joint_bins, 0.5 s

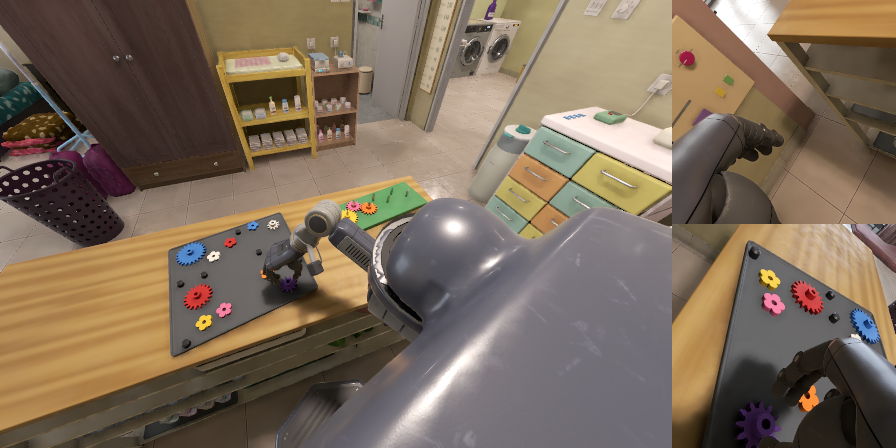R joints 88 30 -83 116 56 -85 -33, 387 -205 858, 0 0 -100, 67 75 0, 34, tips 15 23 124, 24 71 125, 7 71 125, -10 40 66, -22 39 60. L joints 106 4 -61 127 12 -92 -10, 331 410 875, 0 0 -100, -87 -50 0, 96, tips 15 12 123, 21 -106 124, 4 -106 125, -13 -107 122, -28 -104 102. Torso joints 559. Base. Head -50 48. Camera 83 -60 1419, 43 -51 -74, -76 -65 0

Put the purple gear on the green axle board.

133 126 124 126 127 129 123 90 128 128 128 128 128 128 128 128 128 128 128 128 128 128 128 128 128 128 128 128 128 128 255 128 128 128 128 128 128 128 128 128 128 128 128 128 128 128 128 128 128 128 128 128
